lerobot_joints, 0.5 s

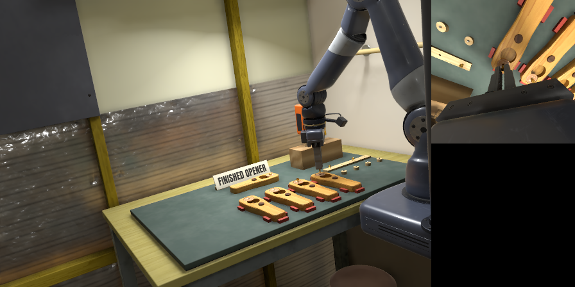R joints -11 27 107 0 45 -35, 413 67 71, 0 0 -100, -72 70 0, 8. Torso joints 519. Base. Camera -534 847 437, 89 -41 -20, -44 -88 -15
{"j1.pos": -10.6, "j2.pos": 27.3, "j3.pos": 107.3, "j4.pos": 0.3, "j5.pos": 45.5, "j6.pos": -35.4, "grip.pos": 7, "t1.pos": 519.0, "forward.pos": 0.0, "left.pos": 0.0, "turn_left.pos": 0.0}

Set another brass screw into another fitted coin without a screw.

{"j1.pos": -10.6, "j2.pos": 29.1, "j3.pos": 107.7, "j4.pos": 0.3, "j5.pos": 43.1, "j6.pos": -35.4, "grip.pos": 5, "t1.pos": 519.1, "forward.pos": 0.0, "left.pos": 0.0, "turn_left.pos": 0.0}
